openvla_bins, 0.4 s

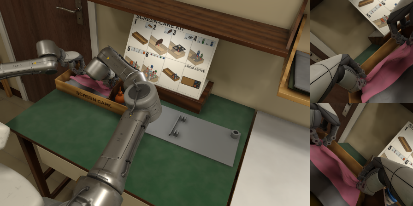R -216 -87 1225, 0 64 77, 28 -74 61, 0, tips 18 45 133, 25 59 135, 7 58 135, -11 46 60. L -387 -159 1281, 0 63 77, -57 64 -52, 0, tips 18 -44 133, 26 -59 135, 7 -58 134, -11 -47 60. Base. Camera 800, 9 -75 -65

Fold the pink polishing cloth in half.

124 137 127 115 123 133 0 128 128 128 128 128 128 128 128 128 128 128 128 124 138 126 115 123 132 0 128 128 128 128 128 128 128 128 128 128 128 128 128 128 128
